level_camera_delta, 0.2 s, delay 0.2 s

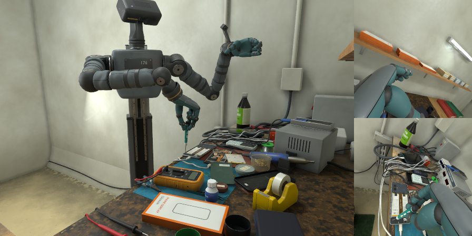R 34 221 842, 0 100 7, 87 -4 49, 2, tips 15 37 124, 25 55 126, 6 53 125, -10 41 60, -21 40 54. L 250 -70 923, -39 24 -89, -87 23 44, 96, tips 15 12 123, 21 -106 124, 4 -106 125, -13 -107 122, -28 -104 102. Camera 342, 0 22 98, 100 1 0

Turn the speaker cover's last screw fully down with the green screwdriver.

R500499499500500500498t500506498i499495498m500498499r500501499l500501499 L500500500500500500500
